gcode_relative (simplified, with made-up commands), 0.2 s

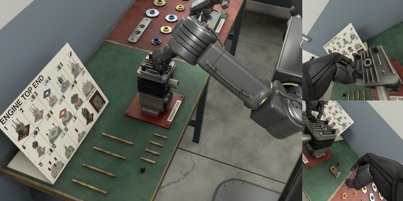R 455 -289 1072, 0 0 -100, 97 26 0, 15, tips 13 20 104, 13 58 105, 5 37 62, -8 34 55, -18 33 50. L 499 -15 1043, 1 2 -100, -90 -44 -1, 2, tips 2 -28 105, 24 -48 106, 5 -37 58, -9 -34 52, -18 -35 47. Base. Camera 150 930 1954, 26 -63 -73, -92 -38 1

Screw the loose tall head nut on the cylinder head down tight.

T1 G91 G1 X0.0 Y0.0 Z0.0 A0.0 B0.0 C0.0 S14.3
T2 G91 G1 X0.0 Y0.0 Z0.0 A0.0 B0.0 C0.0 S9.7
T2 M100 (thumb) 7.4 3.3 0.0
T2 M100 (index) -7.9 -3.9 0.0
